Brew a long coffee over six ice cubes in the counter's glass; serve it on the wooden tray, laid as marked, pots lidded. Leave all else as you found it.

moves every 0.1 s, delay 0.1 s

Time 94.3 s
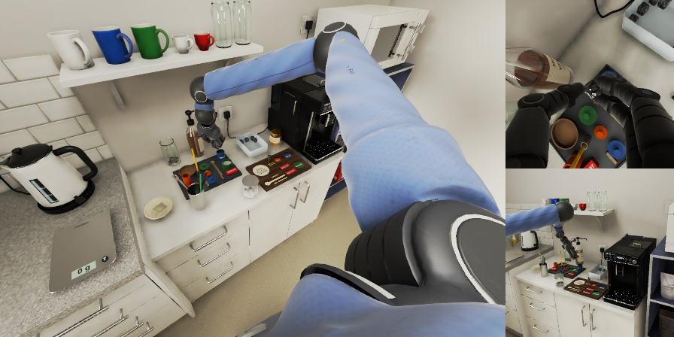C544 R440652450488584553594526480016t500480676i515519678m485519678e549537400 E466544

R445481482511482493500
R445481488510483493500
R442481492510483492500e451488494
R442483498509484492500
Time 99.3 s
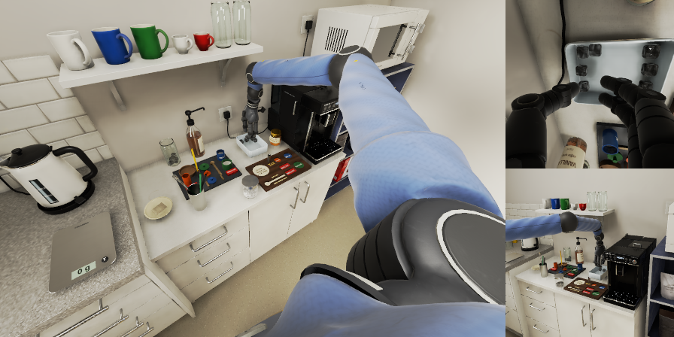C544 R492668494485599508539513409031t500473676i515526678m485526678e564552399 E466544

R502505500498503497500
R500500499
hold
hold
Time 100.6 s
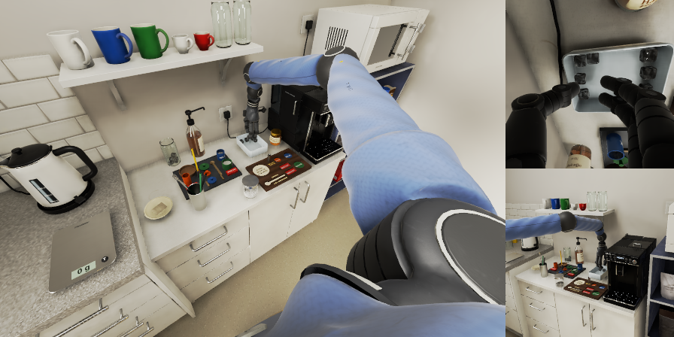C544 R495670495491599504536507407030t500473676i515526678m485526678e556552401 E466544

R518512501497503493500t500504499i500497499m500497499
R512516500498501495500t500501500i500499500m500499500
R505516499499500497500t500503499i500497499m500497499
R501513496t500500501i500500501m500500501
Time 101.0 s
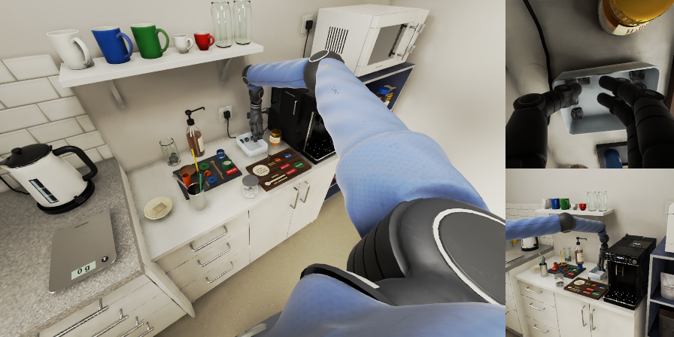C544 R501676496499600500534500406024t500476676i515523677m485523677e548557401 E466544

R501508496t500499501i500501501m500501501
R501505496t500498501
R501505495
R500505495
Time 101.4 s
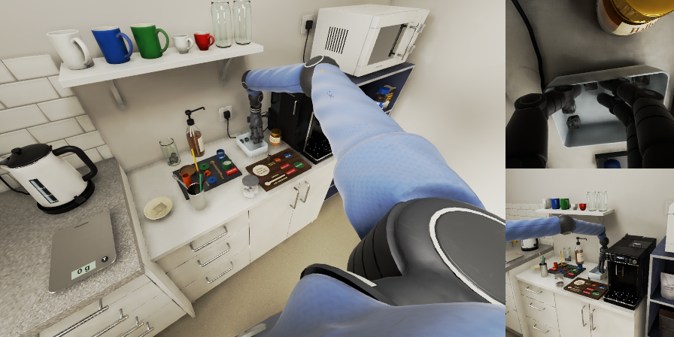C544 R502681495500600500534500406025t500476677i515523678m485523678e549559401 E466544

R500505496
R500503497
hold
hold
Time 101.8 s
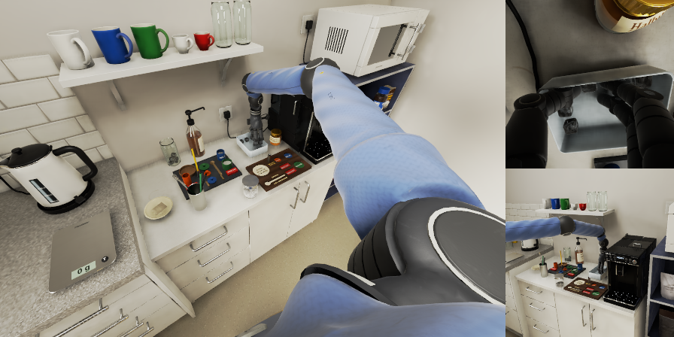C544 R502683494500600500534500406026t500475676i515523678m485523678e549560401 E466544

Rt500505500i500495500m500495500
hold
Ri500495500m500495500
Rt500501500i500499500m500499500
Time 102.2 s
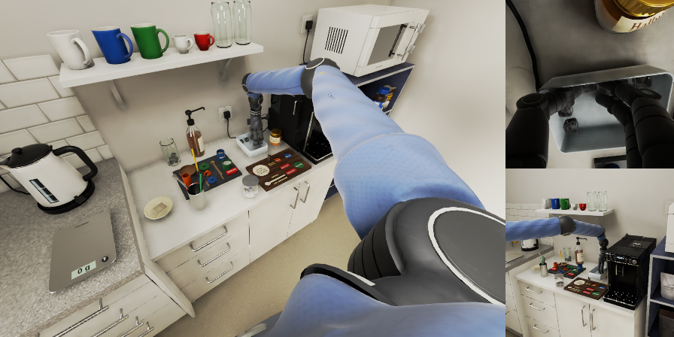C544 R502683494500600500534500406019t500478677i515520678m485519678e549560401 E466544

R501500498t500503499i500497499m500499499
Rt500506497i500495498m500497498
Rt500507497i500494498m500496498
Rt500507498i500493498m500496499
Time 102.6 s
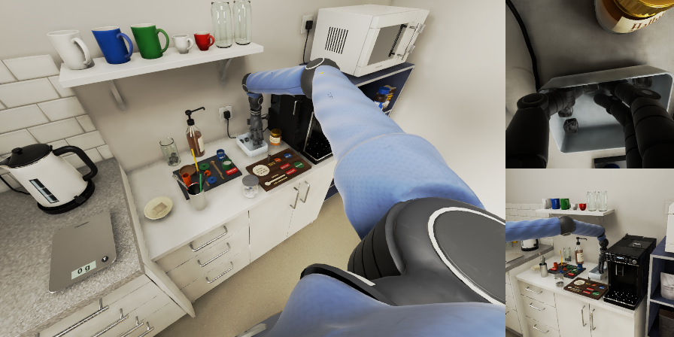C544 R502683494500600500534500406015t500480676i515520678m485516677e549560401 E466544

Ri500494498
hold
hold
R501488498
R500476497
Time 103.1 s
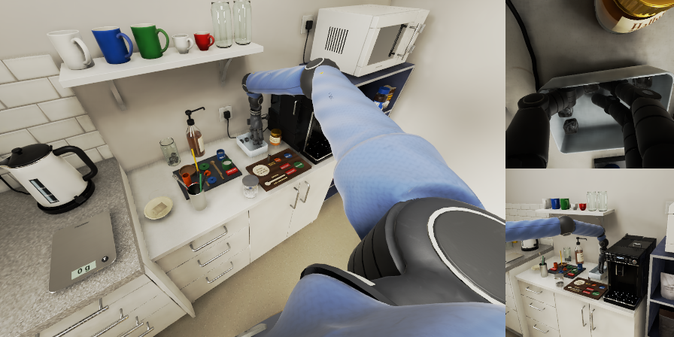C544 R502683494500600500534500406014t500481676i515520678m485514676e550559401 E466544

R495470495502497501500i500491498
R489472490504494501500
R478476482507491500500
R465479475509487501500
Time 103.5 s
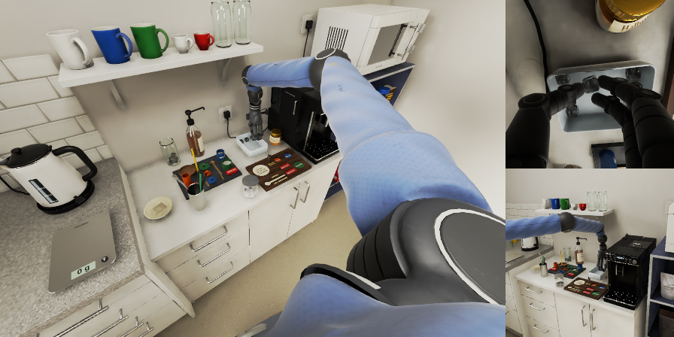C544 R499672492499600505540505408014t500481676i515521678m485514676e559550400 E466544

R456482468510484501500e515485497
R452484464511482500500e510485497
R450485462513481499500e504487498
R450486462513480499500e499490499
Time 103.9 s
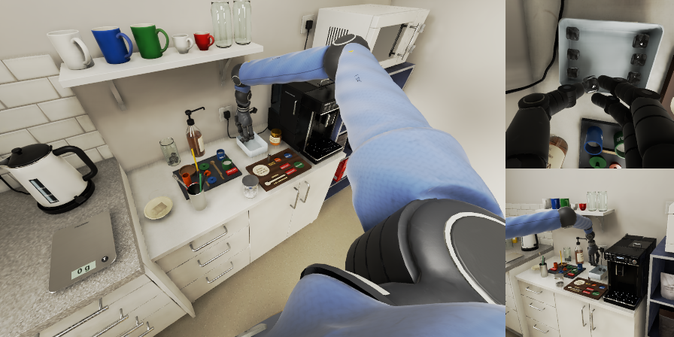C544 R479665479496598521561519423014t500481676i515521679m485514676e564542399 E466544

R451486462512479498500e492490500
R451486461513479497500
R451486461513479496500
R451486463513479495500
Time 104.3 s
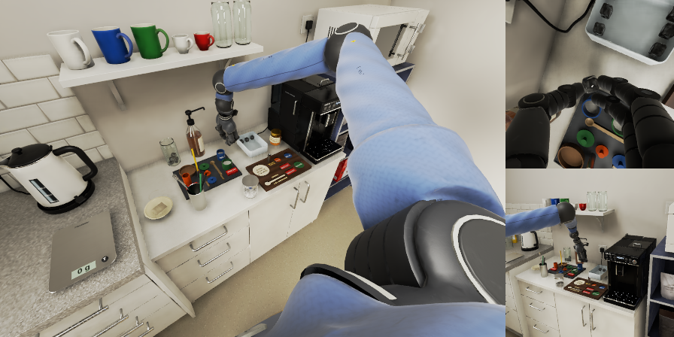C544 R458659463491592538582529451014t500481676i515521679m485514676e559537399 E466544

R449484466513479494500e466487501
R447483468513479493500e459485500
R446481474512480493500e455487499
R445480480512481492500e452487497
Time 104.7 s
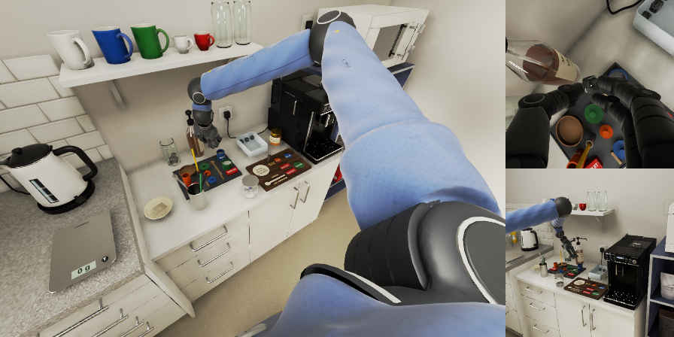C544 R435652449485584552595526485014t500481676i515521679m485514676e543530399 E466544

R444479487512482492500e449488495
R443479493511483492500e449490493
R443480499510485492500e449492491
R444482504510486493500e450494490
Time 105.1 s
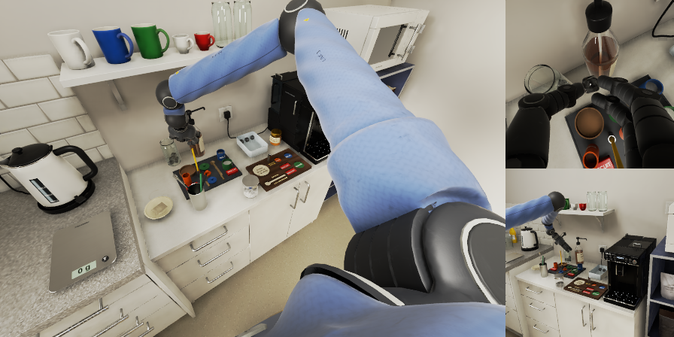C544 R411644445480577561598514514014t500481676i515521679m485514676e520524395 E466544

R452490506508488494500
R462497506507490495500
R477507504505493496500e482519500
R490512502503496498500e496529506
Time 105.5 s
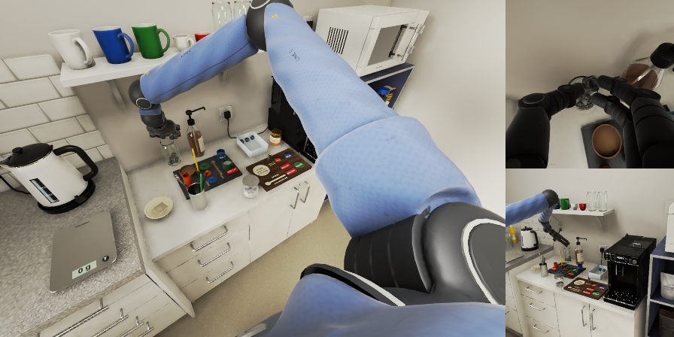C544 R392641448477572566595502531014t500481676i515520679m485514676e506525392 E466544

R498510500502498500500e502523506
Ri500490497m500499500
hold
hold
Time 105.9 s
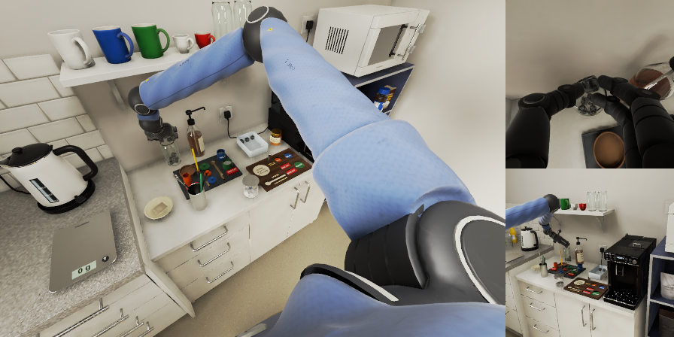C544 R390645448476571566594500534013t500481676i515520678m485513676e507530393 E466544

hold
hold
R501499500
R502499500
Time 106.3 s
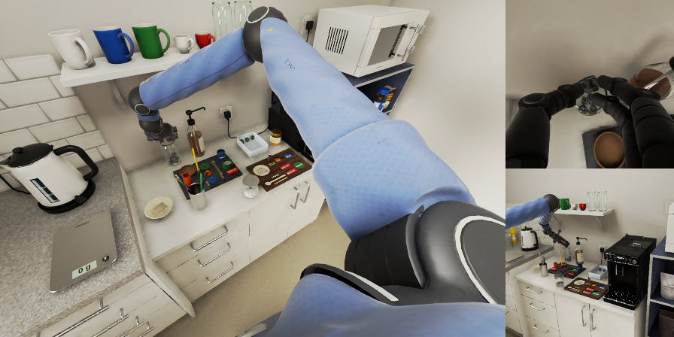C544 R390645449476571567594501534013t500481676i515520678m485513676e507530394 E466544

hold
hold
hold
Rt500503499i500495498
Rt500499500i500499500
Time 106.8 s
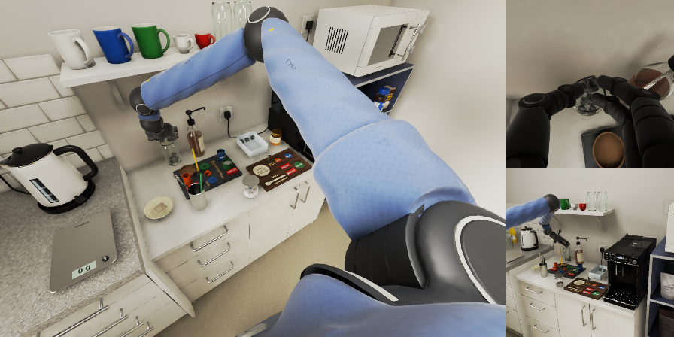C544 R391645449476571566594501534013t500481676i515520678m485513676e507530394 E466544

Rt500498500i500502500m500502500
Rt500497500i500503500m500503500
Rt500497500i500504500m500505500
Rm500505500
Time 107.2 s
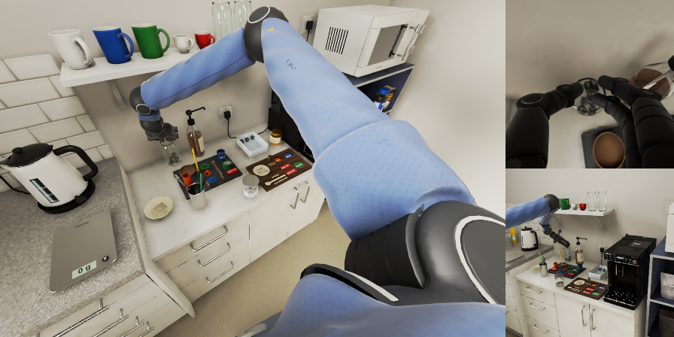C544 R391645449476571566594501534019t500478676i515523679m485516676e507530394 E466544

Rt500498500i500501500m500506501
Rt500498500m500506501
Rm500505501
Rm500503501
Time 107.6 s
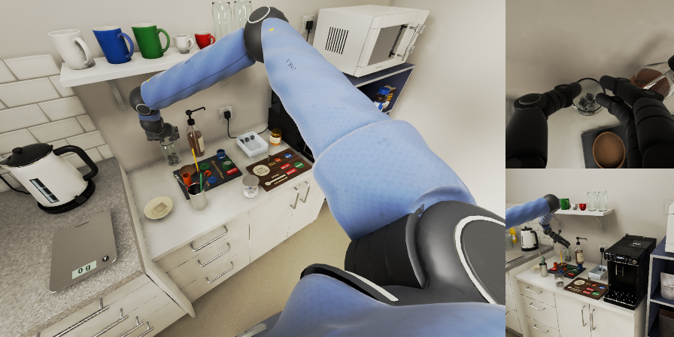C544 R391645449476571566594501534026t500475676i515525679m485522677e507530394 E466544

Ri500499499
Rm500501501
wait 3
R499498498
hold
R499498498500500499500
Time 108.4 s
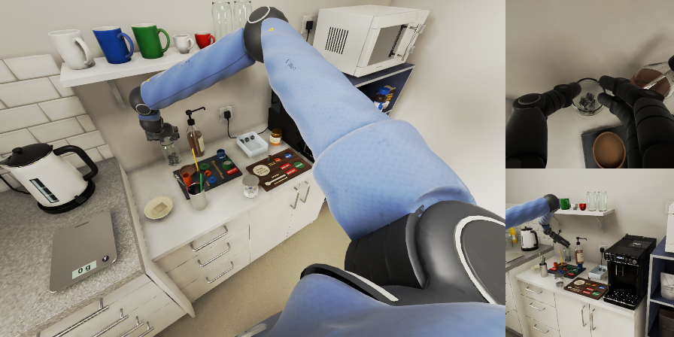C544 R391645449476571566594501534027t500475676i515524678m485524678e507530394 E466544

R500498498
hold
R500497498500500501500t500495500i500505500m500504500
R500491498500503503500t500487500i500513500m500513500
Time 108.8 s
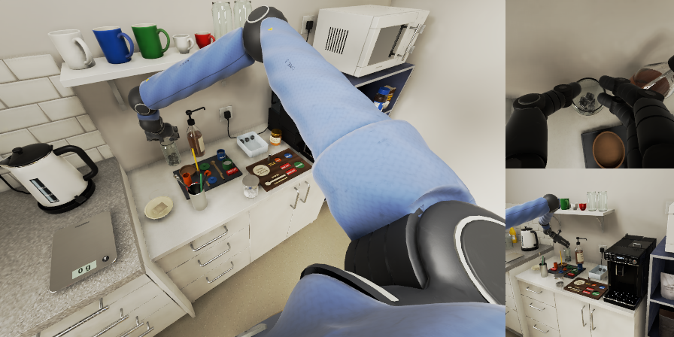C544 R391644449476571566594501534028t500474676i515524678m485525678e507530394 E466544

R500485497499506506500t500479500i500521500m500521500
R500482494498511512500t500475500i500525500m500525500
R501482491498517518500t500477500i500524500m500524500
R502484489497520522500
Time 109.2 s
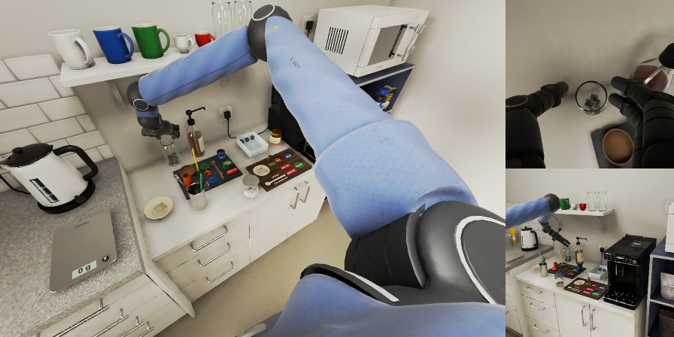C544 R391638447475568569597518518081t500447677i515551678m485551679e511530395 E466544

R501486487497521524500
R502489485496521524500
R502493483496520524500
R501495484496520524500e503516503
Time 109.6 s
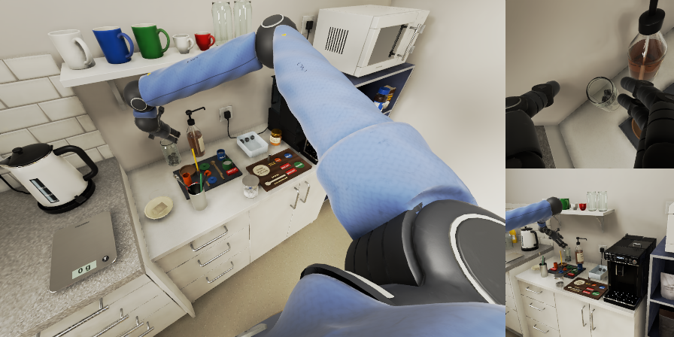C544 R392633441473563572584552486096t500440677i515559678m485559678e515536397 E466544

R501498484496520524500
R502500483496521525500
R502501483496520525500
R502503485495520525500
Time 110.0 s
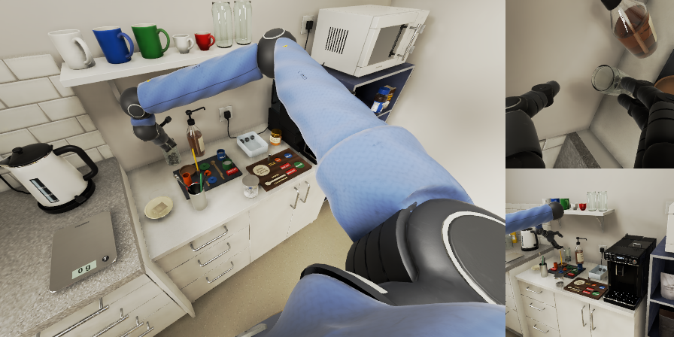C544 R393633435472558576551576461096t500440677i515559678m485559678e515544398 E466544

R502505486495520524500
R501507486496520525500e490521499
R500508486496519525500e484503497
R501509488496519525500e478487494
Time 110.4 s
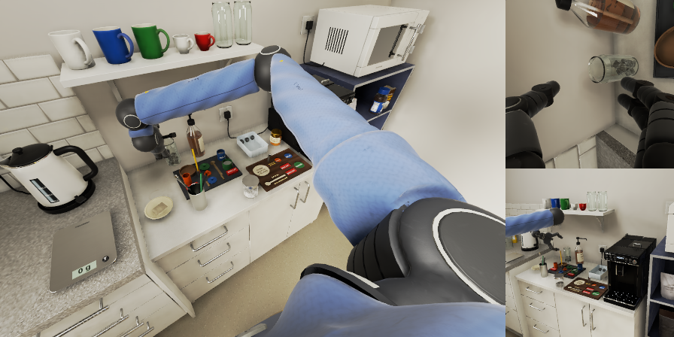C544 R394637430474554580506584445096t500440677i515559678m485559678e511551397 E466544

R501509489496519525500e474479491
R501510491496519526500e473480490
R501512492495518526500e472484490
R500514495495518526500e473491490
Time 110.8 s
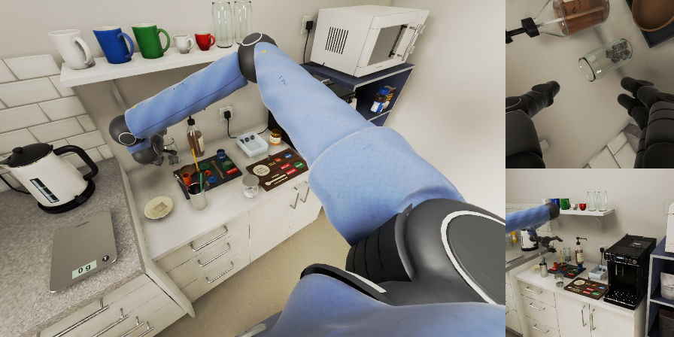C544 R394642426476550583459573445096t500440677i515559678m485559678e499542393 E466544

R500514497496518526500e476503492
R500516498496518526500e478509493
R499516500496518527500e480513494
R498517502496518527500e484520496
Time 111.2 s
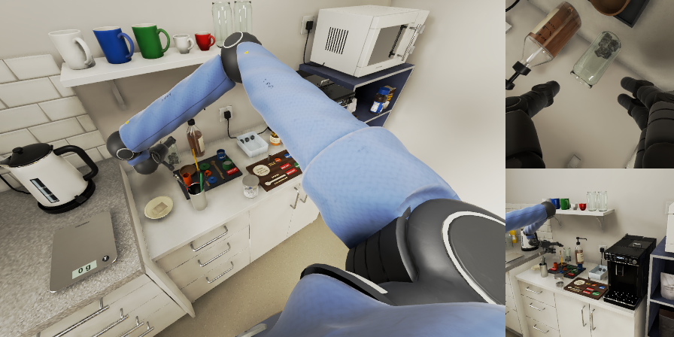C544 R394649426479546586422545457096t500440677i515559678m485559678e490543390 E466544

R498517505497518526500e484517494
R498516509497516525500e487515496
R497513512498514523500
R498512513499511518500
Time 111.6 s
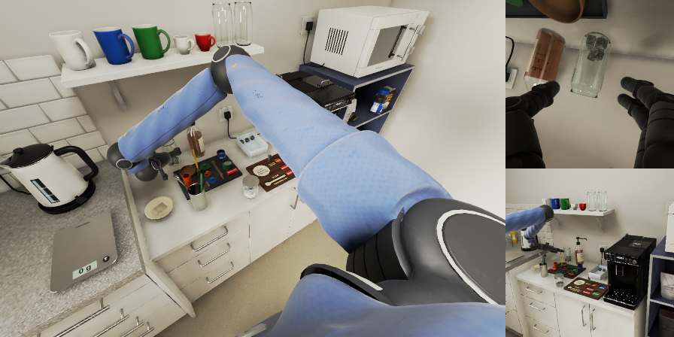C544 R393657431484543589403510478096t500440677i515559678m485559678e485551388 E466544

R498507513500506510500
R499503507500502504500
hold
R500498498500500500500
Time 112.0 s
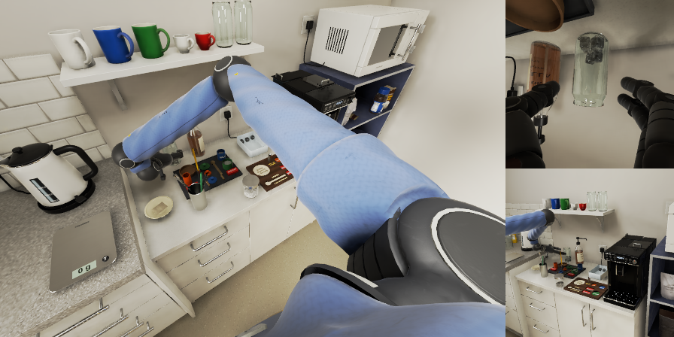C544 R393659435485542589401500484096t500440677i515559678m485559678e486555389 E466544

hold
R499499500
R498502507
R497506514
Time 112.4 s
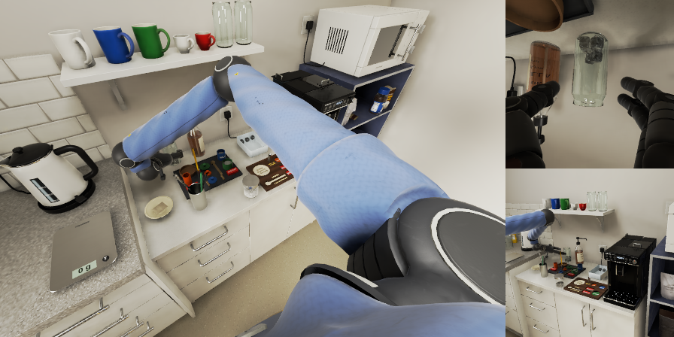C544 R392660437486542589401500484096t500440677i515559678m485559678e486555389 E466544

R496509521e502503502
R496510523e501500499
R496508521
R497506516
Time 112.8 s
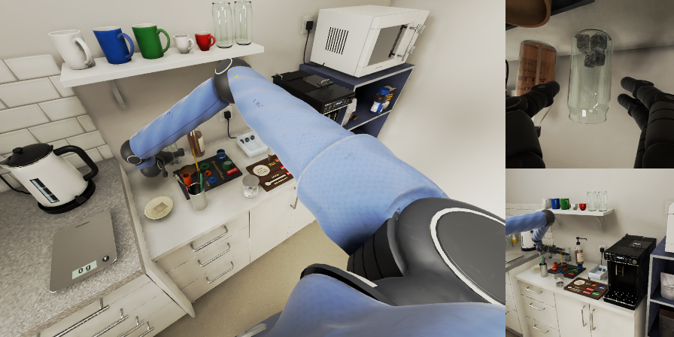C544 R390665446486542590401500484096t500440677i515559678m485559678e486556389 E466544

R499503508
hold
hold
hold
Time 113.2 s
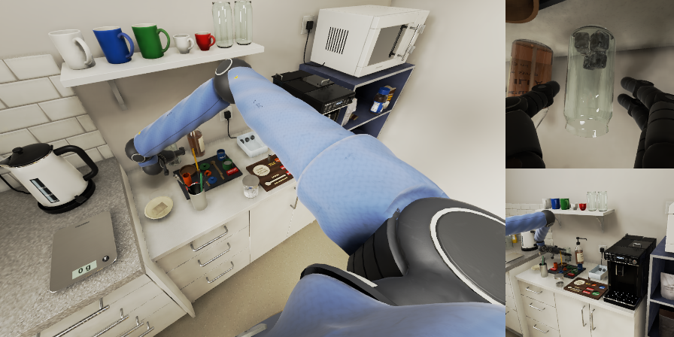C544 R390666449486542589401500484096t500440677i515559678m485559678e486557389 E466544

hold
Rt500509500i500492500m500492500
Rt500513500i500488500m500489500
Ri500488500m500489500
Rt500510500i500489500m500489500
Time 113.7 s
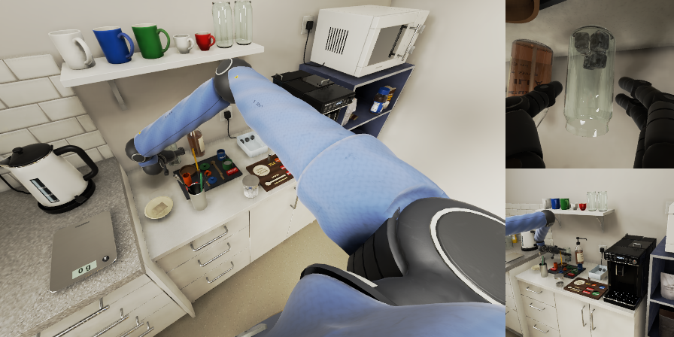C544 R390666449485542589401500484079t500449677i515550678m485551678e486556389 E466544

Rt500504500i500497500m500497500
Rt500511498i500493499m500493499
Rt500519496i500487498m500488498
Rt500520496i500485498m500487498
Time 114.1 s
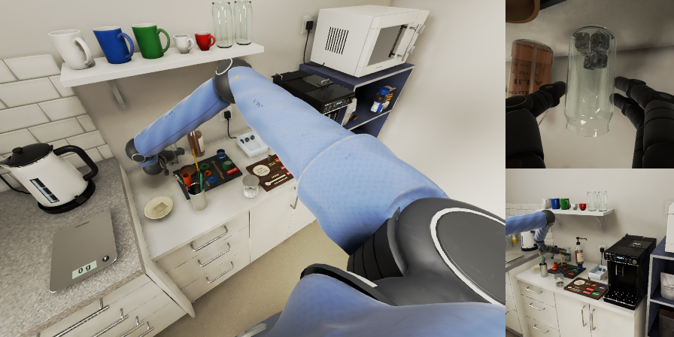C544 R390666449485542589401500484070t500453676i515546678m485546678e486556389 E466544

Rt500523496i500480497m500482497
hold
hold
R500486499
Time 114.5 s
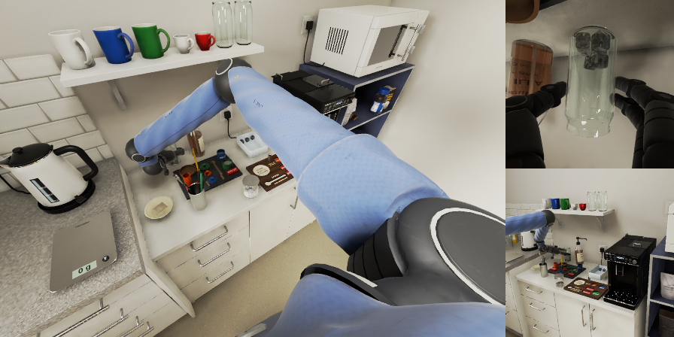C544 R390666449485542589401500484069t500455676i515546678m485545678e486556389 E466544

R501473498e504486502
R504460497e510477502
R508453495500499500500e516472505
R516449493500498500500e525467507
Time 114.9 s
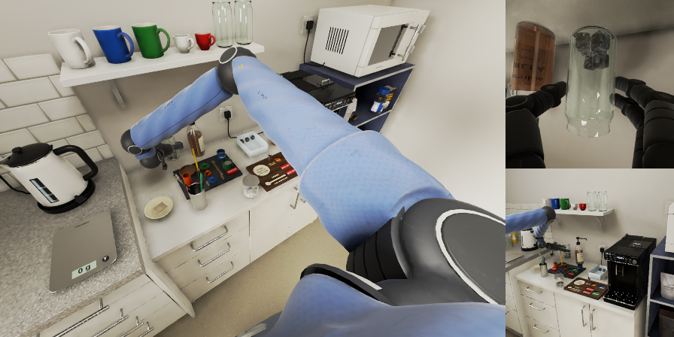C544 R392651448484542589402500483069t500455676i515546678m485545678e492546391 E466544

R526451490500498500500e532467508
R537456486500498500500e539470509
R546462484500498500500e546473509
R554471484500498500500e551479509
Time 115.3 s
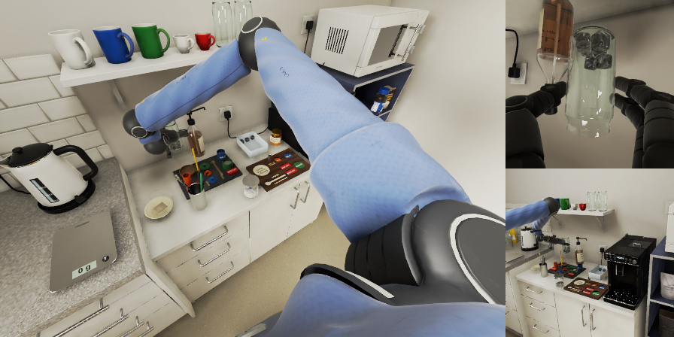C544 R407633443480543588402499479069t500455676i515546678m485545678e509532394 E466544

R560478484501498500500e557482508
R562485484501497499500e561488507
R562490485500497499500e565492505
R563493488500498500500e570494502
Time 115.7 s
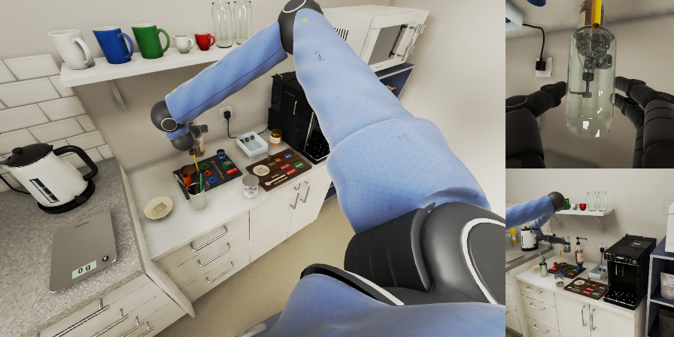C544 R433626437476542587403500474069t500455676i515546678m485545678e535525397 E466544

R562495490500498500500e577499499
R557498492500497499500e579504496
R553499495500497499500e581505491
R548499496500498500500e581507486
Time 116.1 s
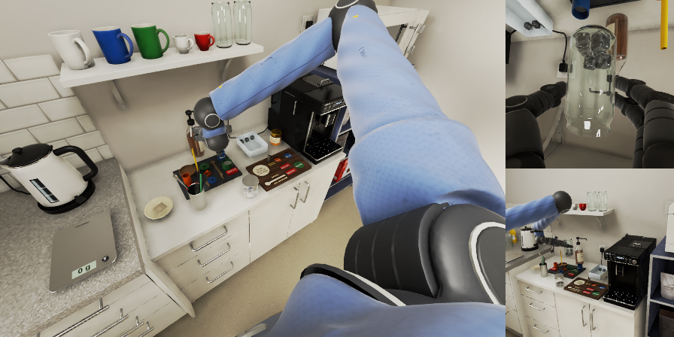C544 R457625434473542586405500470069t500455676i515546678m485545678e567525396 E466544

R545500497500498500500e584509480
R542500498500497500500e584510475
R541501499500497500500e583513470
R537500499500497500500
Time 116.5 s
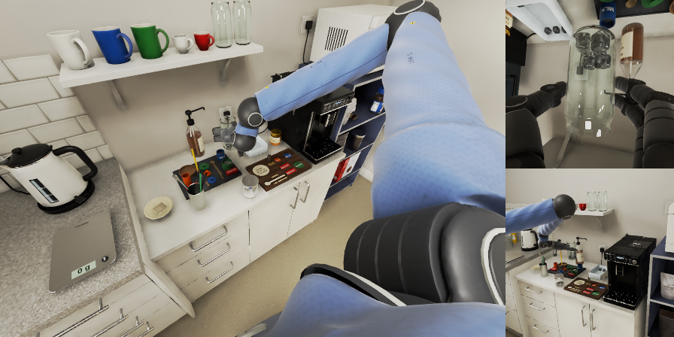C544 R476626434470542586406500467069t500455676i515546678m485545678e599528387 E466544

R535499500
R533500500500498501500e562524467
R533501501500497501500e563533463
R535501502500497500500
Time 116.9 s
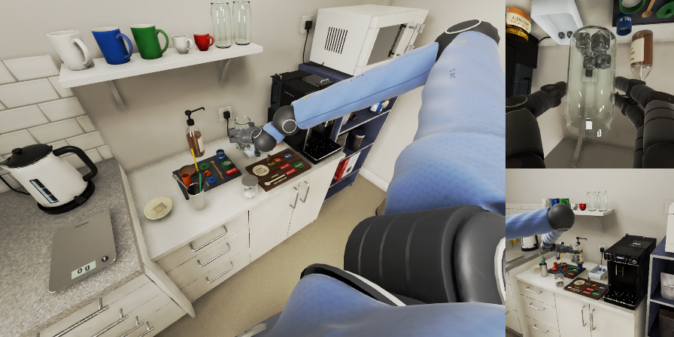C544 R491628435468543584407500464069t500455676i515546678m485545678e626538373 E466544

R537502502500497500500
R536503502501497501500
R536503502501498501500
R536504503500498500500
